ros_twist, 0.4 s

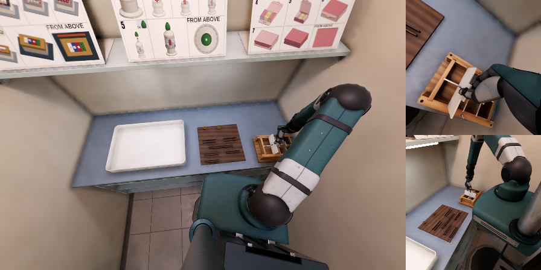R 485 -226 139, -53 -4 -84, 85 -3 -53, 0, tips 36 40 123, 20 44 118, 5 36 71. Base. Camera 4 185 964, 47 9 -88, 18 -98 0

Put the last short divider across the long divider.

twist: {linear: {x: 0.002, y: 0.003, z: -0.011}, angular: {x: 0.00, y: 0.00, z: 0.00}}
gripper: {position: 0.000}
thumb: {thumb_x: 0.000, thumb_y: 0.000, thumb_z: 0.000}
index: {index_x: 0.000, index_y: 0.000, index_z: 0.000}
middle: {middle_x: 0.000, middle_y: 0.000, middle_z: 0.000}
cmd_vel: {linear: {x: 0.000, y: 0.000}, angular: {z: 0.000}}
